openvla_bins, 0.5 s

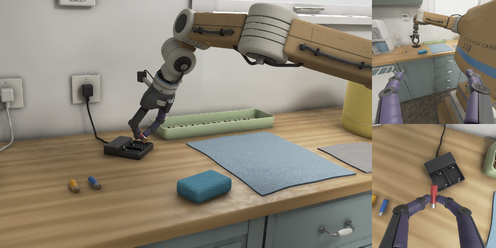R -111 24 1034, -40 74 54, 70 -13 70, 8, tips 0 -13 145, 0 11 146. L 345 127 296, -24 -6 97, 97 -2 24, 126, tips 0 75 146, 0 -74 147. Camera 411, 4 -96 -29

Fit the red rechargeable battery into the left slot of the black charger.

124 137 155 141 110 125 0 128 128 128 128 128 128 128 128 128 128 128 128 255 128 128 128 128 128 128
